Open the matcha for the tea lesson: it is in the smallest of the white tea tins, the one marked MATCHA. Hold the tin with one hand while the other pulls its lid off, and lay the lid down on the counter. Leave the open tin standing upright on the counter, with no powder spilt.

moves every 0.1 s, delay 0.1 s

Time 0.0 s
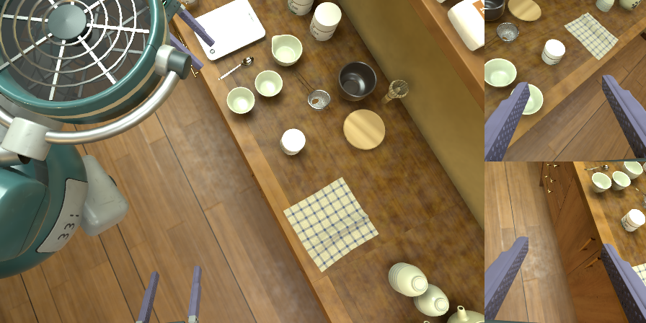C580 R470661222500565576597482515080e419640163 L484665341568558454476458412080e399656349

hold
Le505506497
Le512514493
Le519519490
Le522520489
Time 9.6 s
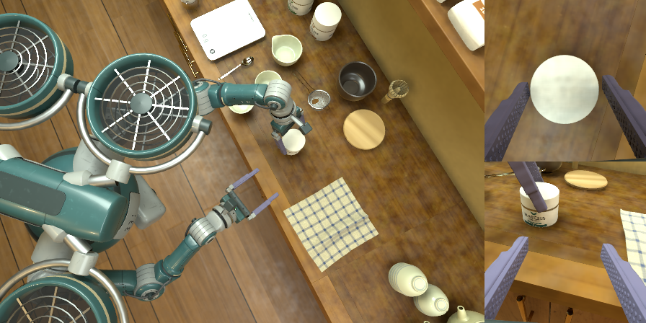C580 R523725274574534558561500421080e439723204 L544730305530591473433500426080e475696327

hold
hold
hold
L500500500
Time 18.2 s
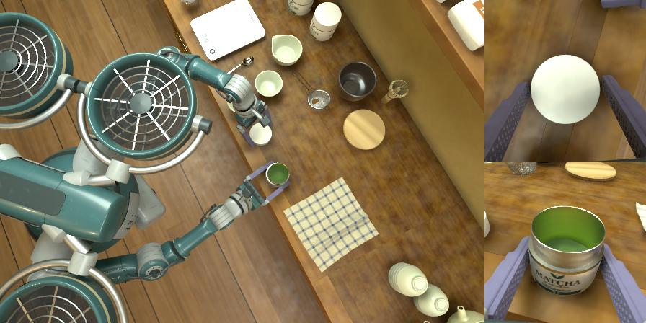C580 R534737282574534558561500421069e442716218 L520740313530591473433500426080e454699354

L500497500
L500491500
L500481500
L500470499
L503465493
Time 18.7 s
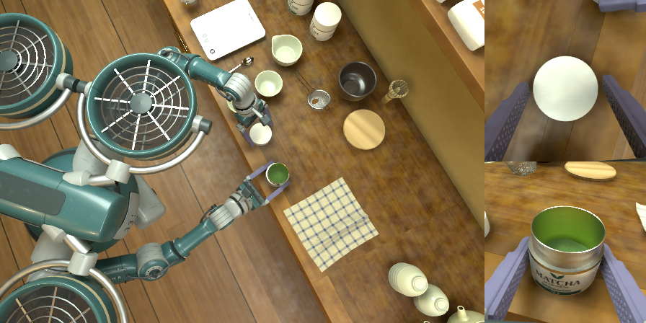C580 R534737282574534558561500421069e442716218 L520734313530591473433500426080e455698353

L507468481
L511477470
L513486462
L514492459
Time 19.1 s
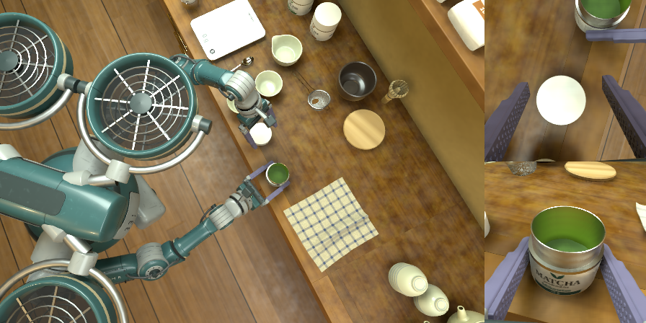C580 R534737283574534557561500421069e442716218 L523723305530591473433500426080e465698343

L515494457
L515497458
L515501459
L512509467
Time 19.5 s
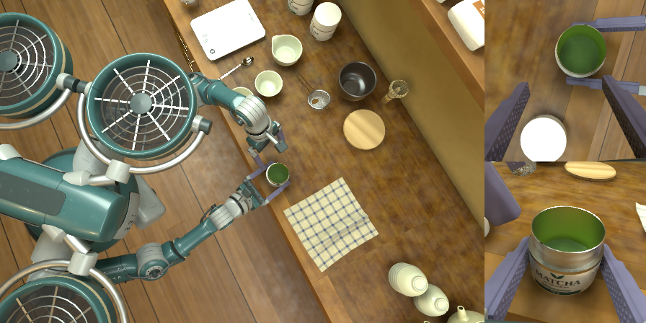C580 R534737282574534557561500421069e442716218 L529721287530592473433500426080e474697329

L508519481
L504523492
L502518498
L501510499
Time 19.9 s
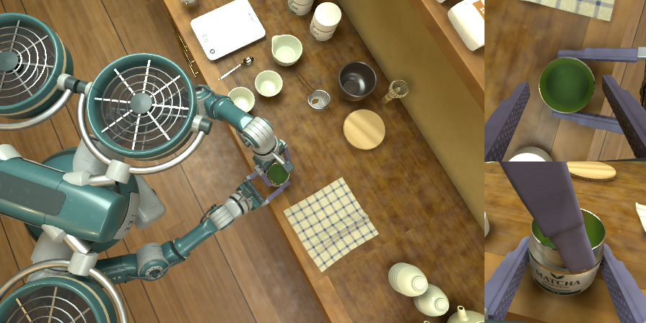C580 R534737282574534557561500421069e442716218 L532728280530592473433500426080e475700326

hold
hold
hold
R500500500500500500511 L500500500500500500473
hold
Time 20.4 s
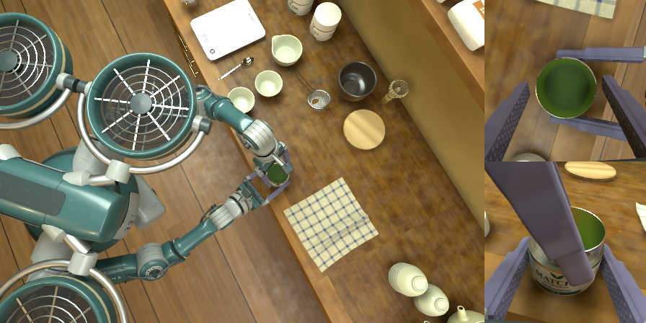C580 R534737282574534558561500421069e442716218 L532730280530591473433500426080e475701326

hold
hold
hold
hold
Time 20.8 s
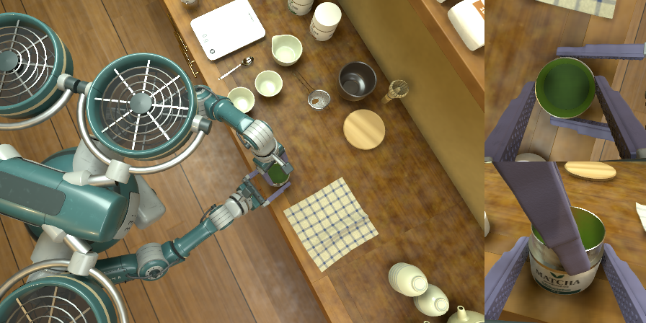C580 R534737282574534558561500421080e442716218 L532730280530591473433500426062e475701326

hold
hold
hold
hold
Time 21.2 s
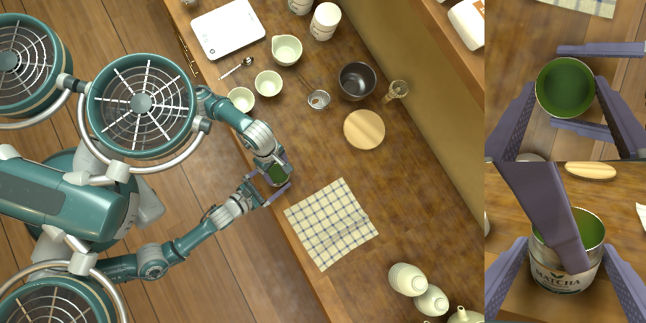C580 R534737282574534558561500421080e442716218 L532730280530591473433500426062e475701326

R498498498 L502498501
R494495496 L504497503
R489490492 L508496507
R484486488 L511496512
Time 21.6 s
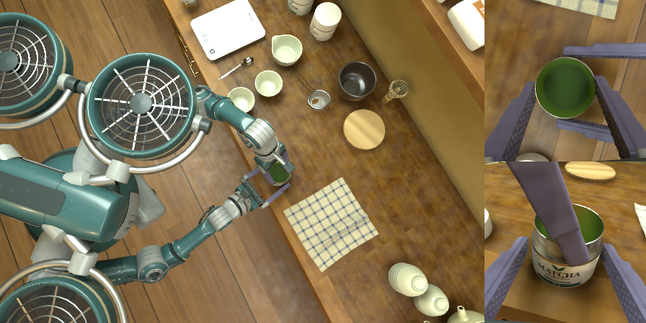C580 R532735281574534557561500421080e441718215 L533729281530591473433500426062e475700326

R481482484 L513497517
R479480483 L512499521
R479478484 L510500524
R480478485 L508500525
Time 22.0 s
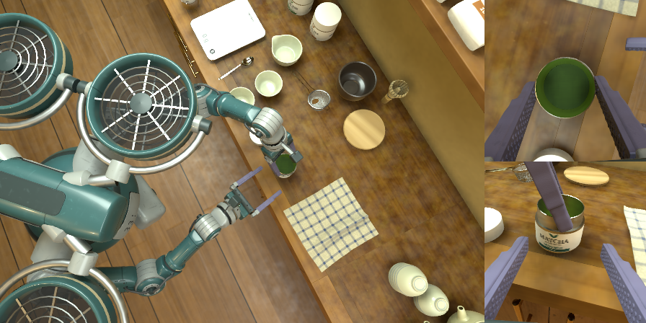C580 R523727274575534557561500421080e438723205 L538728289530591473433500426062e475698327

R480477485 L508500525
R481478485 L508500524500500500500
R483480487 L507501520
R486483490 L506503516
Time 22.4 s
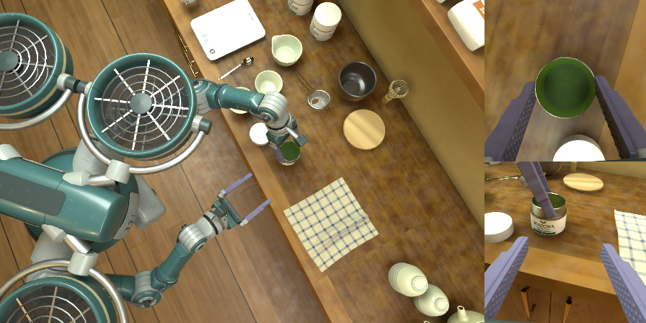C580 R515718268575534557561500421080e437724198 L541728299530591472433500426062e474696329

R490488493 L505504511
R494493495 L503503506
hold
L500501501
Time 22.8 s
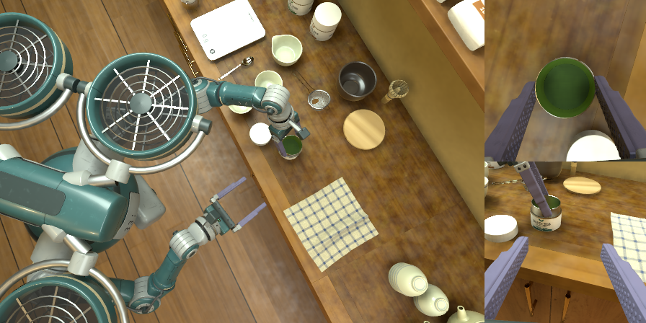C580 R512715266574534558561500421080e437723195 L542730301530591473433500426062e474696329

hold
hold
hold
L500500500500500500518
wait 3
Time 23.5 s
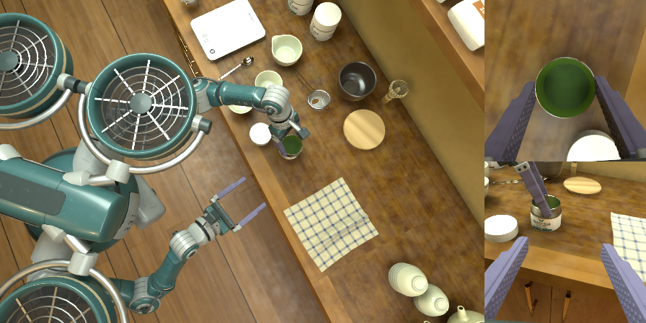C580 R513715266574534558561500421080e437723195 L542730302530591473433500426067e474696329

hold
hold
hold
Le502504496
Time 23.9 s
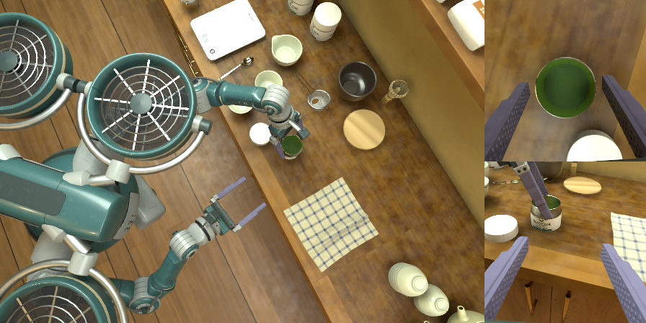C580 R513715266574534558561500421080e437723195 L542730302530591473433500426080e474696329

Re501497497
hold
L499495500
L498490502
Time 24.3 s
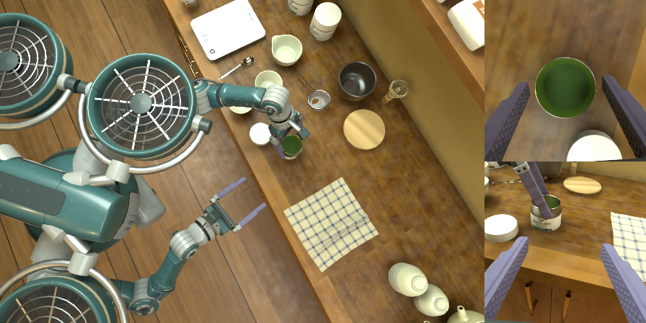C580 R512715266574534558561500421080e437722194 L542729302530591473433500426080e474697328

L497481503
L495475505
L491468508
L489467510
